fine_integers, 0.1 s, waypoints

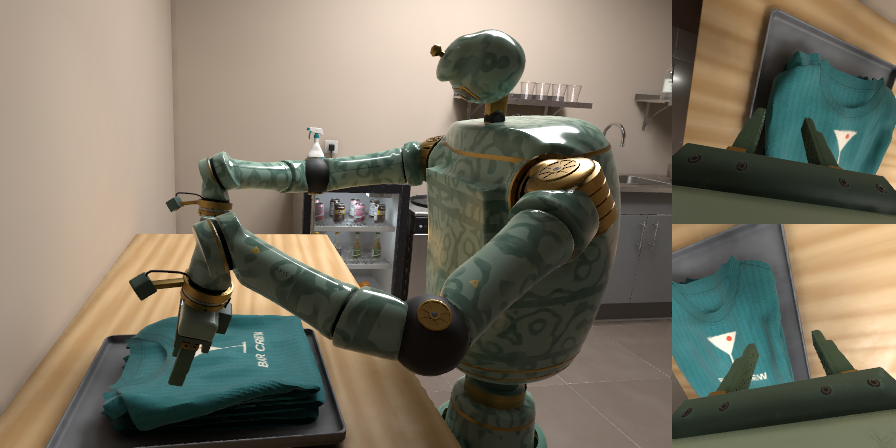R 611 -140 162, 13 14 -98, 2 -99 -14, 70. L 626 181 136, 30 -20 -93, 3 -97 22, 48. Base. Camera 538 872 523, -19 -95 -24, -98 18 5
61053,-14022,16235,-29927,-118,-1957,7042,62645,18074,13608,28882,897,4452,4801,0,0,0

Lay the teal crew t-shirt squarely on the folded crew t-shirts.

61124,-14021,16165,-29825,-38,-2007,7042,65859,16944,10389,27782,1289,6506,4054,-72,-33,3
